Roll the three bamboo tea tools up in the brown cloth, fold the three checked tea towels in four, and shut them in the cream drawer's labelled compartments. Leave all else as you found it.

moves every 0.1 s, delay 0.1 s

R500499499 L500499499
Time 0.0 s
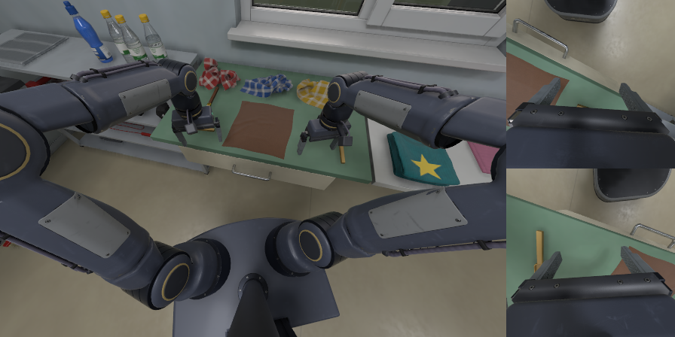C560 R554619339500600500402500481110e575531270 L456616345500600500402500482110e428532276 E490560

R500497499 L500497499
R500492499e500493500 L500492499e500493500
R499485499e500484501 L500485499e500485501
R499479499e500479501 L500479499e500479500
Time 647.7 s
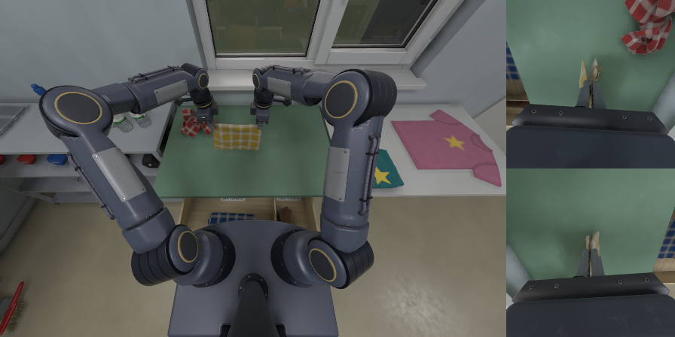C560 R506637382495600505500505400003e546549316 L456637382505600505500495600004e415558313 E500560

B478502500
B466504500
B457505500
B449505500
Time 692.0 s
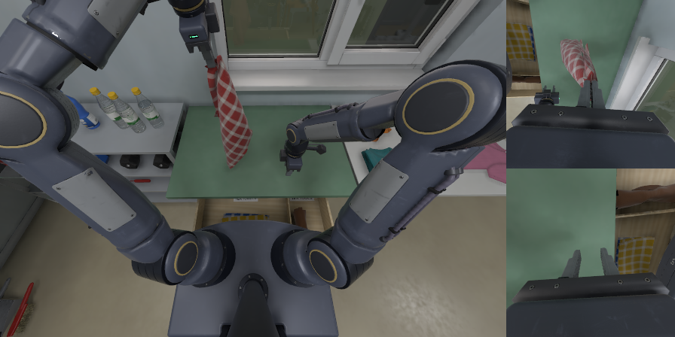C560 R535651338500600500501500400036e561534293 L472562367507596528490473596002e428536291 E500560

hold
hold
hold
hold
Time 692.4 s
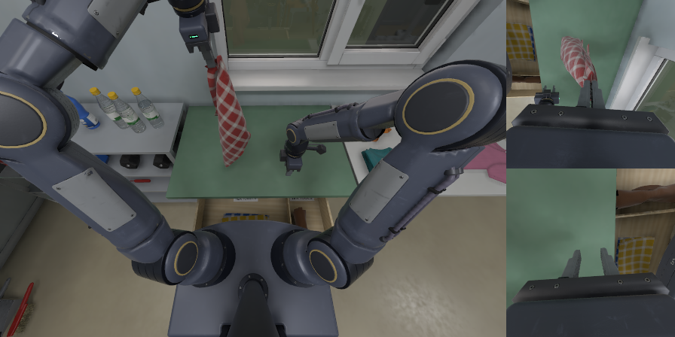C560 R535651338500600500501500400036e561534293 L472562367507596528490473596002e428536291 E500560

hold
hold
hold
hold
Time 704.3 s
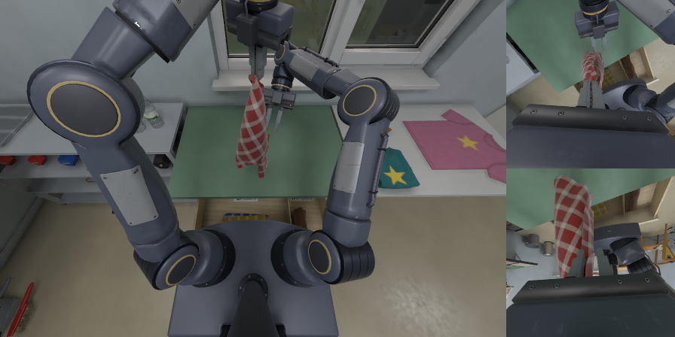C560 R515613355479571433596500471022e560560325 L502558347500600507582504443002e450535296 E500560

R497500491
R497500490
R497499490
R497498490
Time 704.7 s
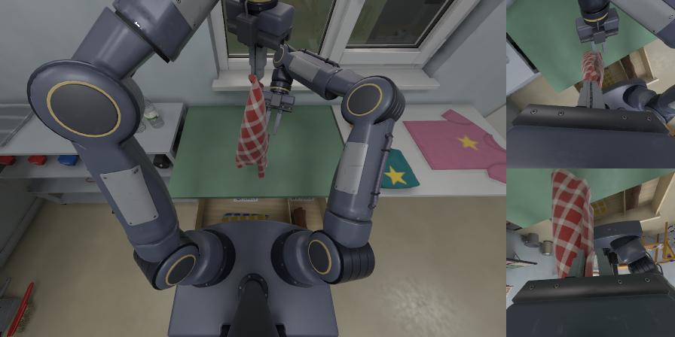C560 R513613352480570432596500471022e561558323 L502558347500600507582504443002e450535296 E500560

R497499491
R497499492
R498499494
hold
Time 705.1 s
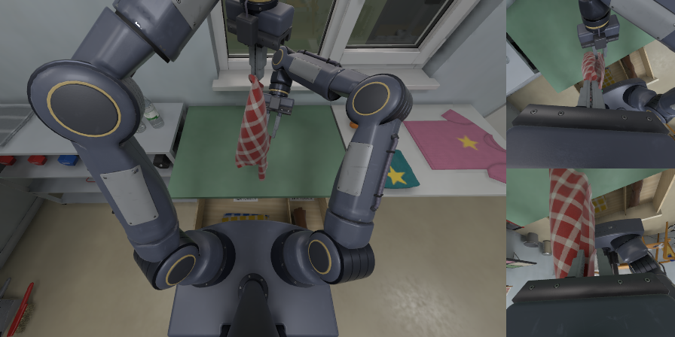C560 R512612349480570432596500471022e562556322 L502558347500600507582504443002e450535296 E500560

hold
hold
hold
hold
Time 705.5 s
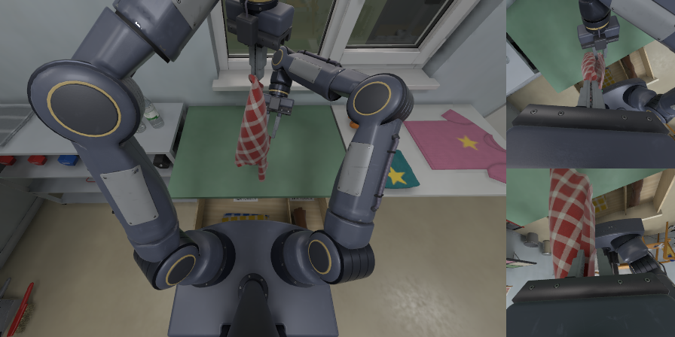C560 R512612348479570432596500471022e562556321 L502558347500600507582504443002e450535296 E500560

hold
hold
hold
hold
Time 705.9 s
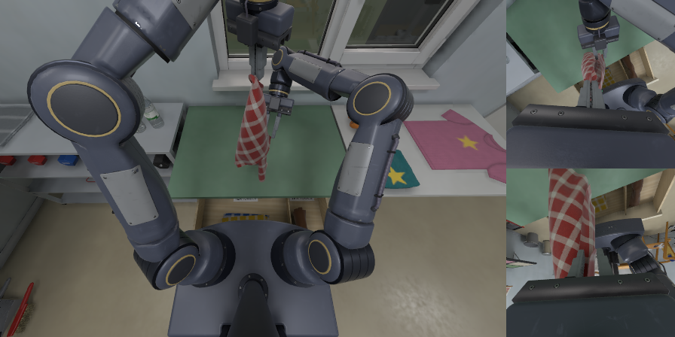C560 R512612348479570432596500471022e562556321 L502558347500600507582504443002e450535296 E500560

hold
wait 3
R501499498
R502499498
R502499497
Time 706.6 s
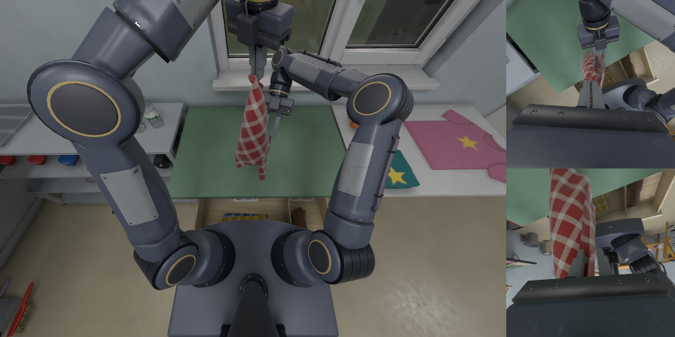C560 R512612348480570432596500471022e562556321 L502558347500600507582504443002e450535296 E500560

R502500496
R501499496
R500499496
R499499496
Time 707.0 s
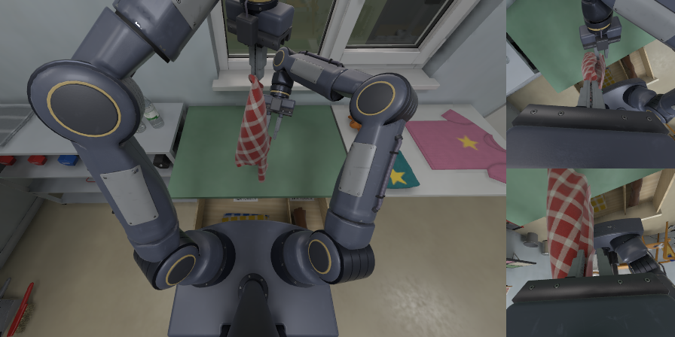C560 R513612347479570432596500471022e563555320 L502558347500600507582504443002e450535296 E500560

R498499496
hold
R499499498
R500499499500500500493
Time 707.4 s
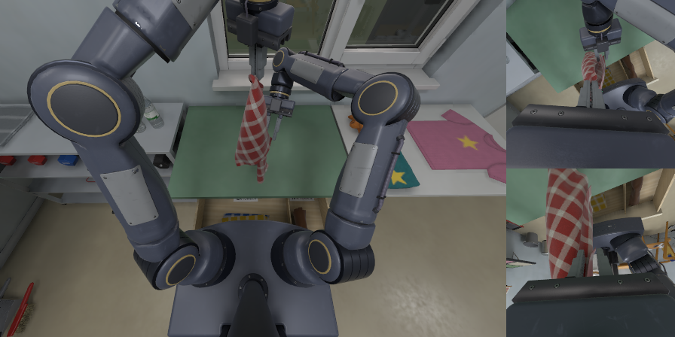C560 R513612346480570432596500471022e563554320 L502558347500600507582504443002e450535297 E500560

hold
hold
hold
R500499498501500500494
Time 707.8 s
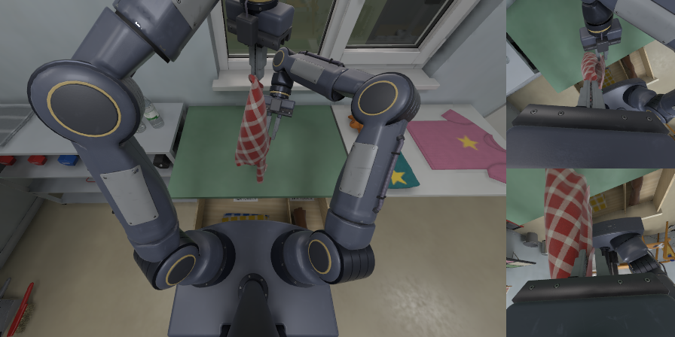C560 R513612346480570432596500471015e563554320 L502558347500600507582504443002e450535296 E500560

hold
R499500499500500500497
hold
R500499499500500500506
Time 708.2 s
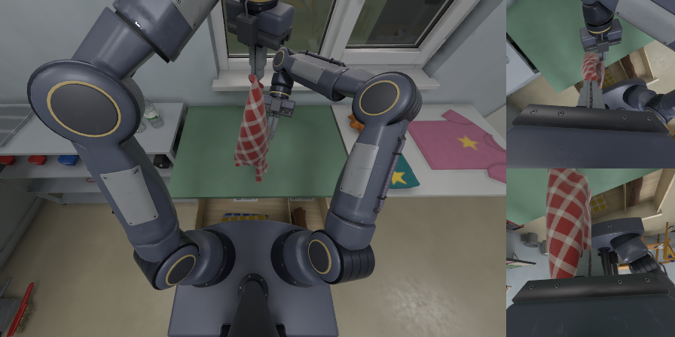C560 R513612346480571432596500471002e563554320 L502558347500600507582504443002e450535297 E500560

hold
hold
hold
R499500499500500500497
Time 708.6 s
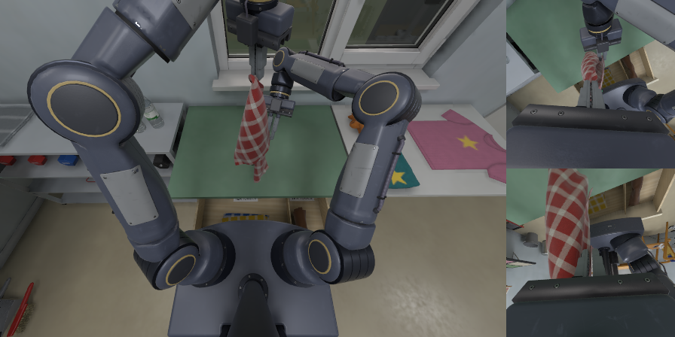C560 R513612346479571432596500471006e563554320 L502558347500600507582504443002e450535296 E500560

hold
hold
R500499499
hold
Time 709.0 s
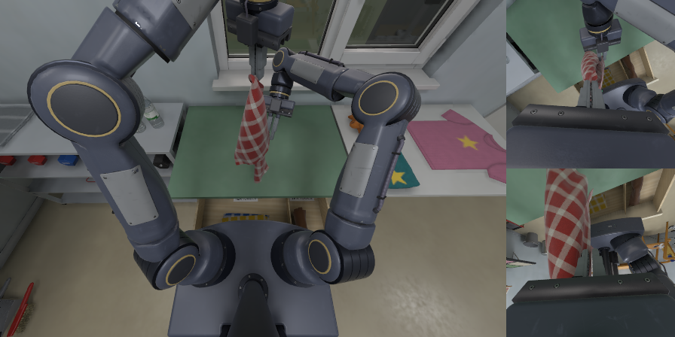C560 R513612346479570432596500471006e563554320 L502558347500600507582504443002e450535296 E500560

hold
hold
R500499499500500500497
hold
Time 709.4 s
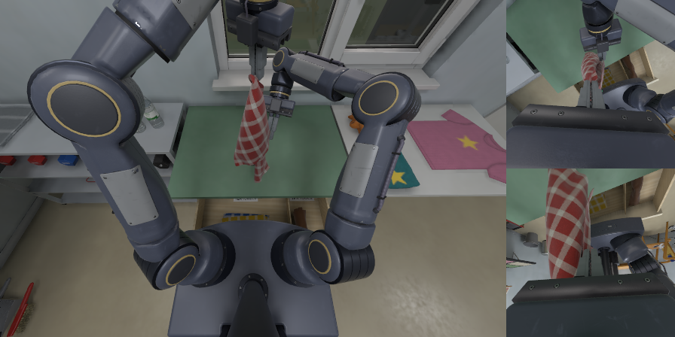C560 R513612346479570432596500471002e563554320 L502558347500600507582504443002e450535296 E500560

hold
hold
hold
hold
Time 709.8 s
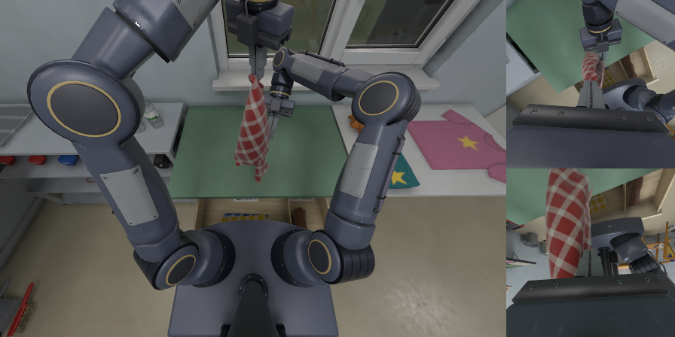C560 R513612346479570432596500471002e563554320 L502558347500600507582504443002e450535296 E500560

hold
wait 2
R501499499501501499500 L498500498500497500500
R502497499502502499500 L496500498500494500500
R502495499502504499500 L495500497501492499500
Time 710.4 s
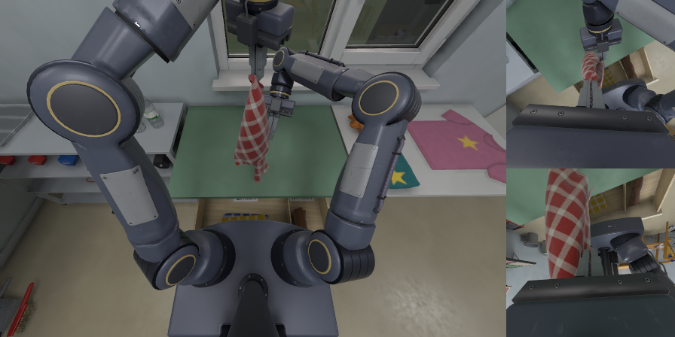C560 R513612346479571432596500471002e563554319 L502558347500600507583504445002e450535296 E500560

R503495499502505498500 L494501497501490499500
R504494499503505498500 L493502497501488499500
R504493500504505498500 L493502497501487499500
R505493500504506498500 L492501496501485498500
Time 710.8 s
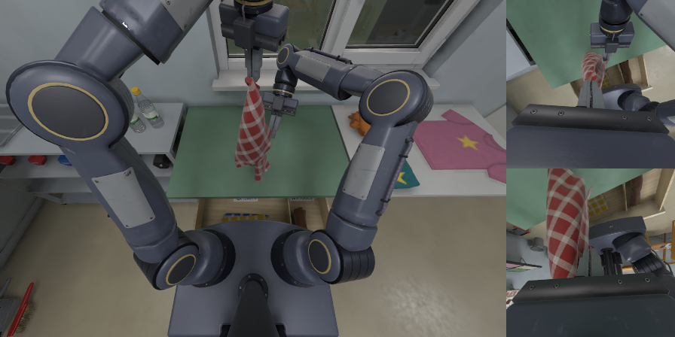C560 R514610346477574436594499465002e565551316 L499559346500600508591503458002e447534294 E500560

R505493499503507498500 L492501495501484498500
R505492499504508498500 L491502495501484498500
R506491500504508497500 L491502496501483498500
R506491500504508497500 L490501495501482498500
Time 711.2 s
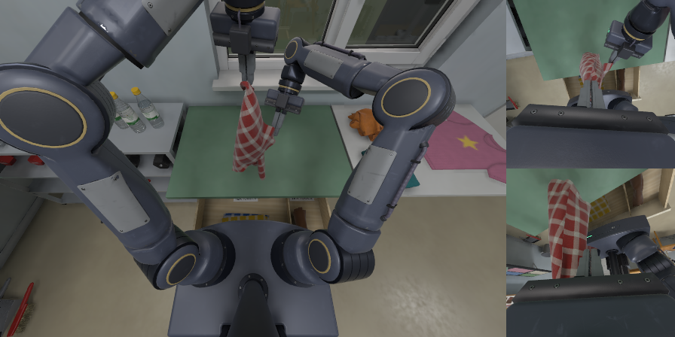C560 R517607347473578443589499455002e568547311 L496560345501599510598501480002e443533290 E500560

R505491500505508497500 L490501495501481498500
R505490499505508497500 L490502495501481498500
R505490499505508497500 L490502495501481498500
R505490500505508497500 L490502496501481498500
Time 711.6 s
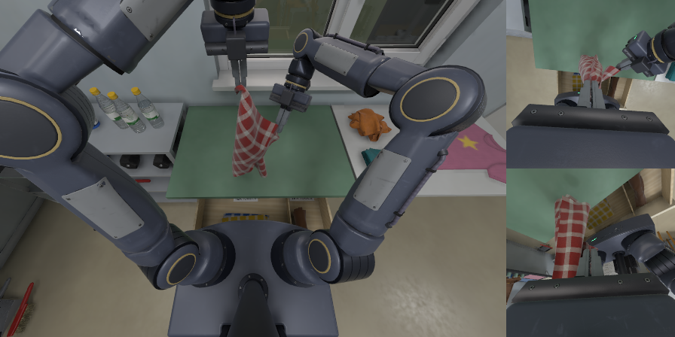C560 R519603347470583452583498444002e570543305 L492561343501599512600498508002e439531286 E500560

R504490500505508497500 L491503495501481498500
R503490499505508497500 L491502495501482498500
R503490499505507497500 L491502496501483499500
R502490499505507497500 L492502496501484499500
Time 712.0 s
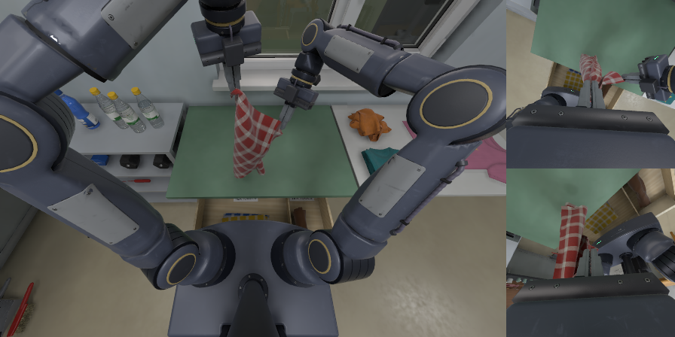C560 R521599347469587462576499435002e572539298 L488562342500599513593495535002e436530281 E500560

R501490499505507497500 L493502495500485498500
R501489499505507496500 L493503495500484498500
R501489499505507496500 L492503495500484498500
R501488499505507496500 L493503495500484498500
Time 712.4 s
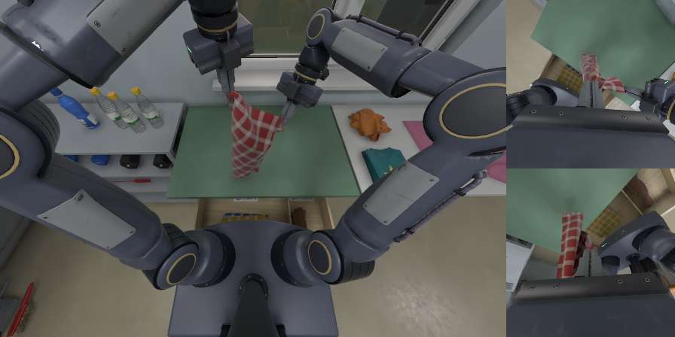C560 R522595347470591472569501427002e572536292 L484563341499599514582492557002e434530278 E500560

R501487498505507495500 L493503495501483498500
R501487498506507495500 L493503494501483498500
R501486498507508495500 L492503494500483498500
R501485499506508494500 L492503494500482498500
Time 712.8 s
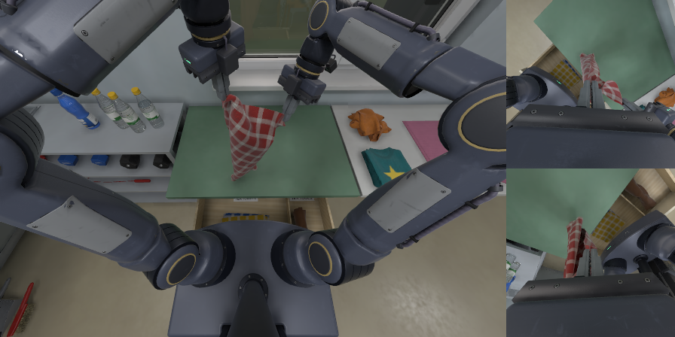C560 R522590347474595483561502421002e572534287 L482565339499599515565490575002e432529275 E500560

R500485498506508494500 L492504495500482498500
R500485498507508494500 L493504495500482498500
R501484498507508494500 L493504494500482498500
R501485498506508494500 L493504494501483498500
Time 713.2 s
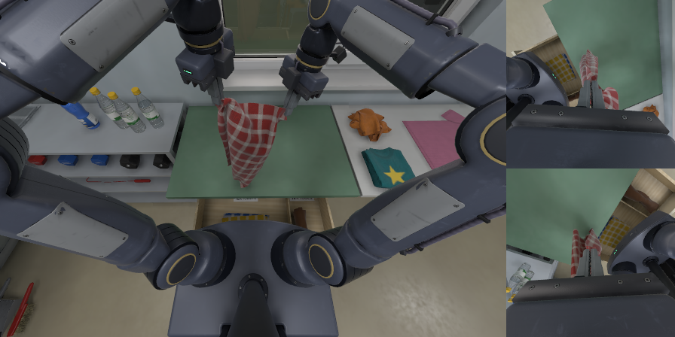C560 R523584347481598495551506414002e572532281 L478567337498599514542488590002e430529272 E500560

R500485498506508494500 L493504494501483498500
R500485498507507494500 L493503494500483498500
R500485498506507495500 L494504494500484498500
R500486498506507495500 L494504495500485498500
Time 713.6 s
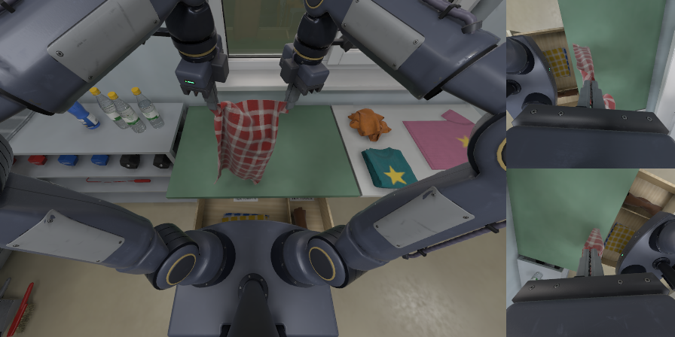C560 R523577347490599506542510410002e571531278 L475569335497599514517487598002e428529269 E500560

R501487498506506495500 L494503495500486499500
R501487498505506495500 L494503495500486499500
R500488498505506495500 L495503495500487499500
R500490499505505496500 L496502496500489499500
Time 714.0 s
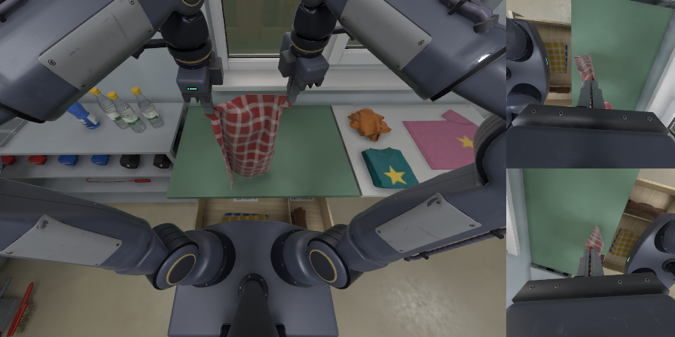C560 R523571346498599515534515407002e570530276 L473571333497599514495486599002e426529266 E500560

R501491498504505496500 L496502496501490499500
R500491498503504497500 L497502497501491499500
R500493499503503497500 L497501497500492499500
R500495499502502498500 L498501497500494499500
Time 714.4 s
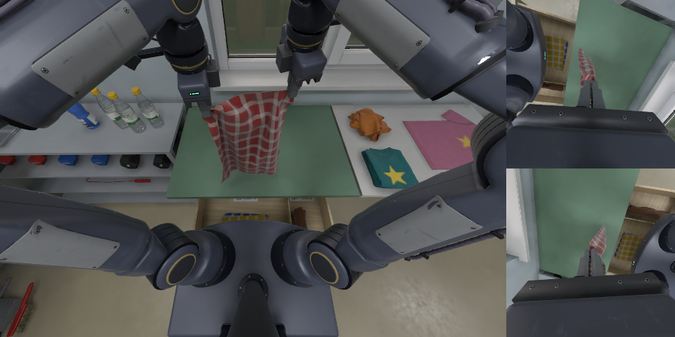C560 R523568346505598521528519406002e569530276 L471572332496599514480486597002e425530264 E500560

R500496499501502499500 L498500497500496499500
L499499498
hold
R501499498501500500500
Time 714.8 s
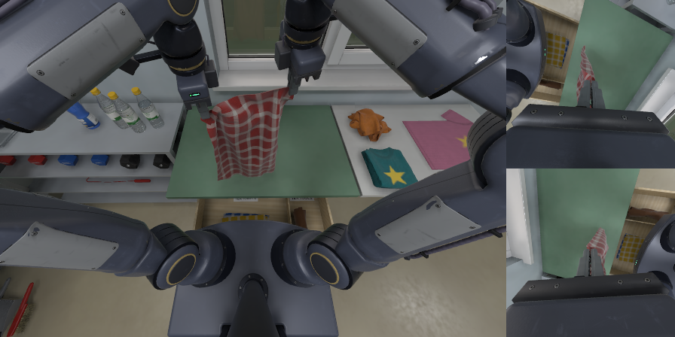C560 R523566346508597523526520406002e569530276 L470572331497599513474486595002e425530264 E500560

hold
R500499498
hold
hold
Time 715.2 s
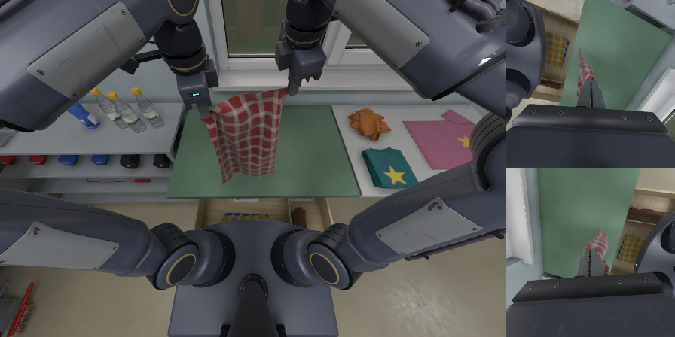C560 R523566346508597524526521406002e569530275 L470572331496599513474486596002e425530264 E500560

L501500499
R501500499
hold
hold
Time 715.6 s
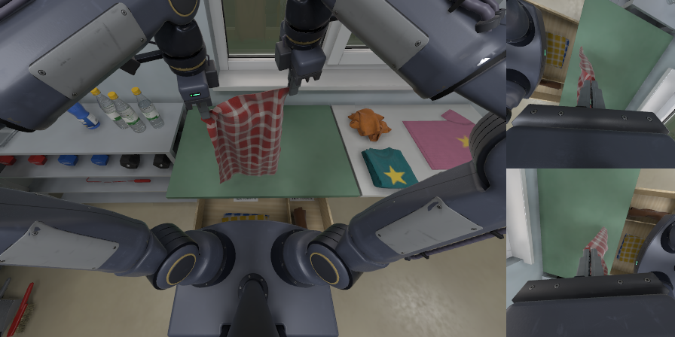C560 R523566346508597524526521406002e569530275 L470572332496599513474486596002e425530264 E500560

R500499499
hold
hold
hold
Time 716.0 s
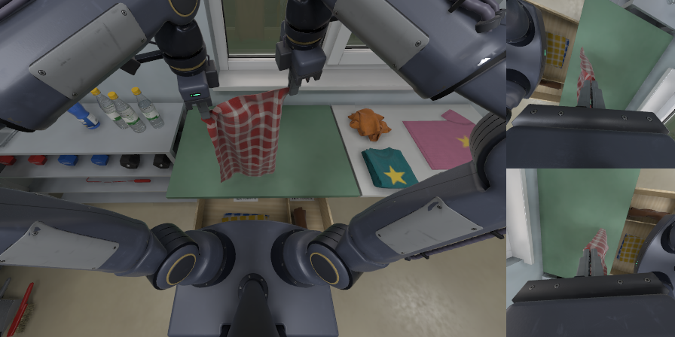C560 R524566346508597524526521406002e569530275 L470572332496599513474486596002e425530264 E500560

hold
hold
hold
hold
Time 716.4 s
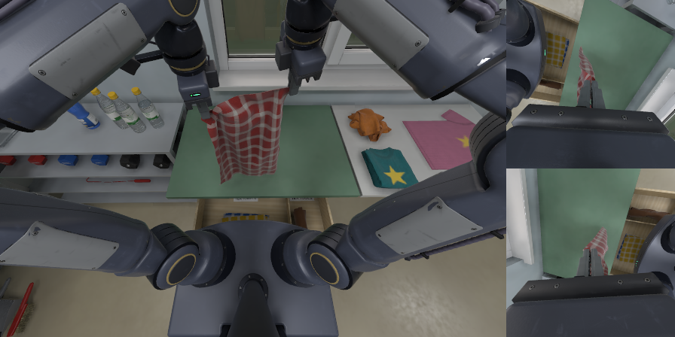C560 R524566346508597524526521406002e569530275 L470572332496599513474486596002e425530264 E500560

hold
hold
hold
hold
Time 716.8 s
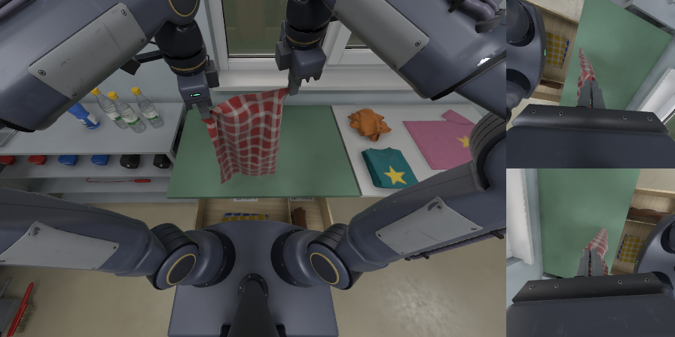C560 R524566346508597524526521406002e569530275 L470572332496599513474486596002e425530264 E500560

hold
hold
hold
hold
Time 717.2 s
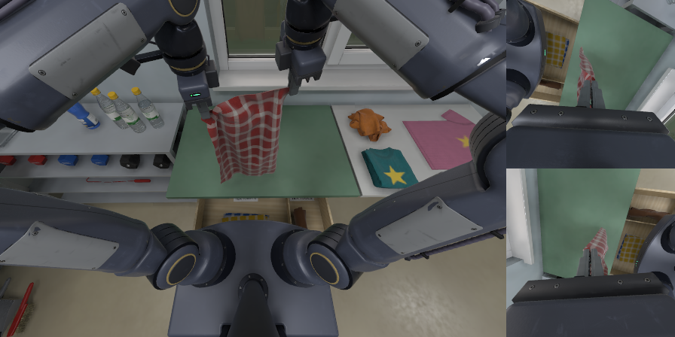C560 R524566346508597524526521406002e569530275 L470572332496599513474486596002e425530264 E500560

hold
hold
hold
hold
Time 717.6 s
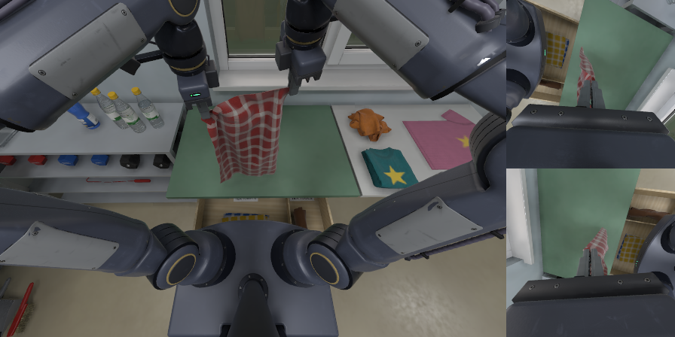C560 R524566346508597524526521406002e569530275 L470572332496599513474486596002e425530264 E500560

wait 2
R501500499500501499500 L499500499
R502500500499501499500 L498500498499500500500
R503501500499500498500 L497501498
R504501500499500498500 L496501498498500500500
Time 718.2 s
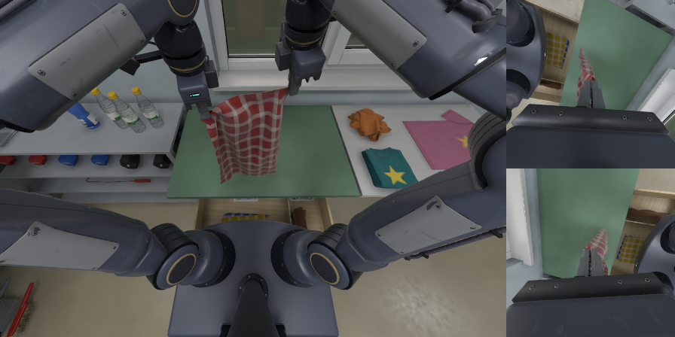C560 R524566346509597523526520405002e569530276 L470572331496599513474487596002e425530264 E500560

R505501499498501497500 L496502497498500499500
R506502500498501497500 L495502498497499499500
R505502501498500497500 L495502498
R505502500498500496500 L495502497497500499500
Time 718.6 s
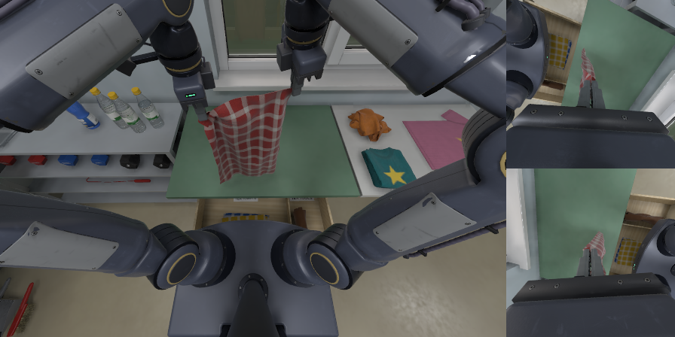C560 R526567347513597520526517405002e568530277 L468573331497600509473490596002e424530264 E500560

R506502500498501496500 L495502497
R505502500499501497500 L495502498498500500500
R505502500499501498500 L495502498498500500500
R505501500499500498500 L496502498498500499500
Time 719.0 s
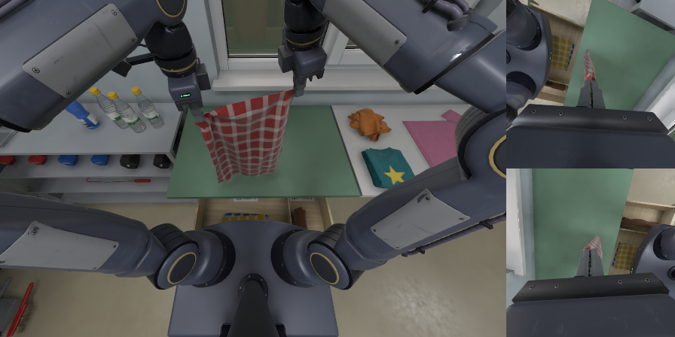C560 R528568347518597518526513404002e567530279 L466575330498600506473494596002e424530263 E500560

R503501500499500498500 L497501497498500499500
R502500499 L498501498
R501500499
hold
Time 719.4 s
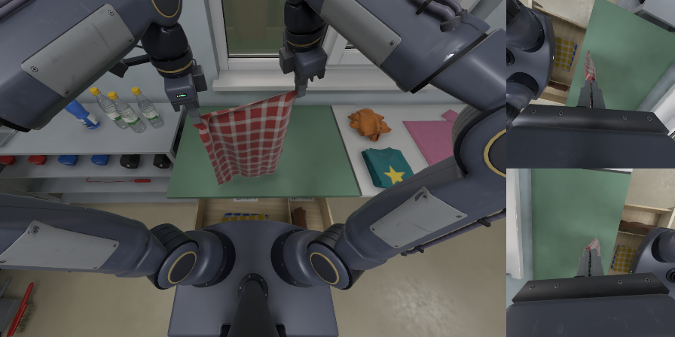C560 R529569348520597516526511404002e567530280 L465575330499600503474497596002e424530263 E500560

hold
hold
hold
hold
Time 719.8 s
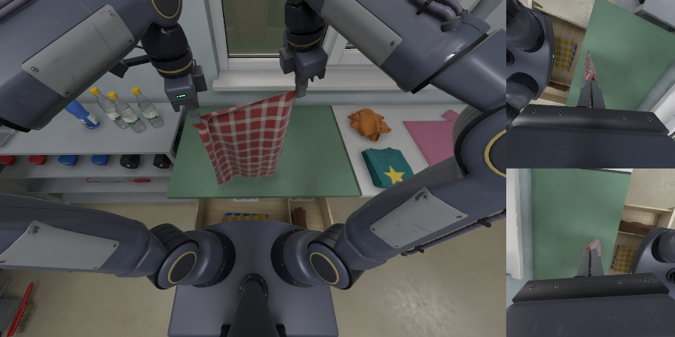C560 R530569348520597516526511404002e567530280 L464576330499600503474497596002e424530263 E500560

hold
hold
hold
hold
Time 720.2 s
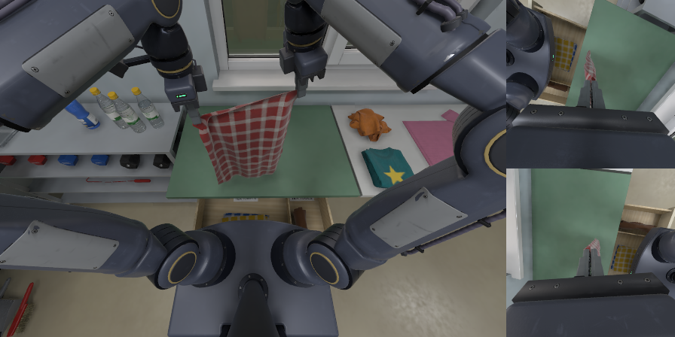C560 R530569348520597516526511404002e567530280 L464576330499600503474497596002e424530263 E500560

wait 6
R500501499 L500501499
R500504499 L500504499
R500506500 L500506500
R500507500 L500507500501500500500
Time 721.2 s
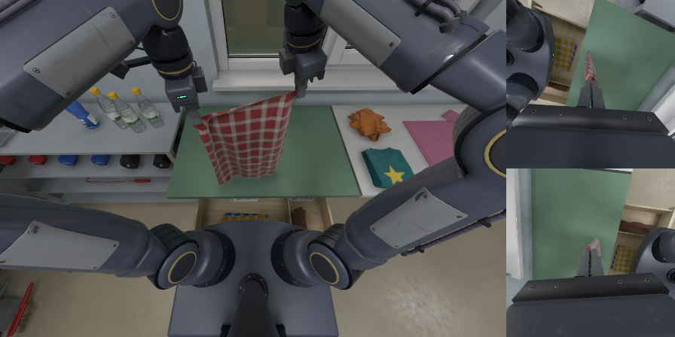C560 R529570348520597516526511404002e567530279 L464577330499600503474497596002e424530263 E500560

R500508500 L500508500
R500508501 L499507501501500501500
R499507503 L499506503
R498506505 L499506505501500500500
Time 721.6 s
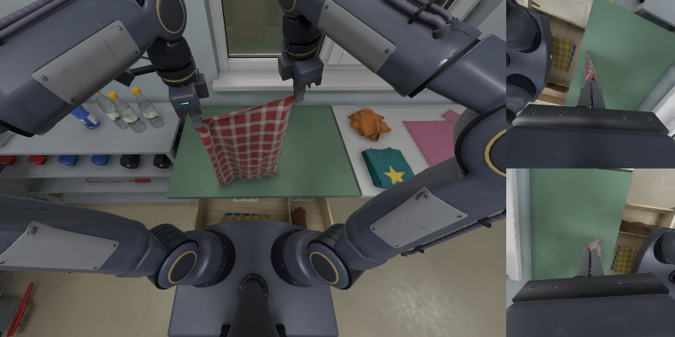C560 R529574349520597516526511404002e567530280 L464580331498600504474495596002e423530263 E500560

R498505508 L498506508502500500500
R498505510501500500500 L497506510
R497506511502500500500 L497506511501499500500
R496507513502500500500 L496506513502499500500
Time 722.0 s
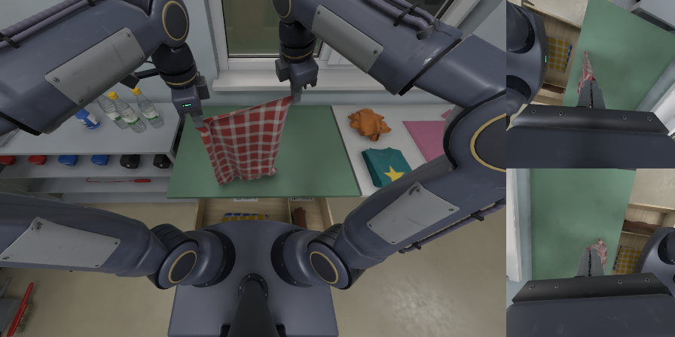C560 R528576352520597517526511404002e566531282 L463583334498600506474494596002e424530264 E500560

R496507514502500501500 L496507514502500501500
R496509514503500501500 L496510514502500501500
R496512515 L496513515502500500500
R495515517503500501500 L495515517503500500500
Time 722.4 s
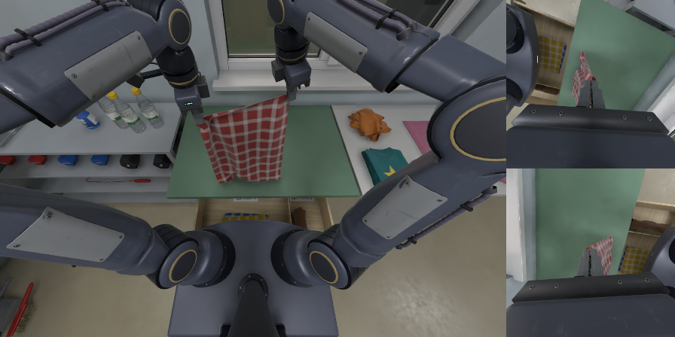C560 R527580358519596520526514405002e564531286 L462586341497600508474491596002e425530267 E500560

R495518520503500501500 L494517520503500501500
R495519520503500501500 L494519520503500501500
R495521521503500501500 L495521521503500501500
R494522522503500501500 L494522522504500501500
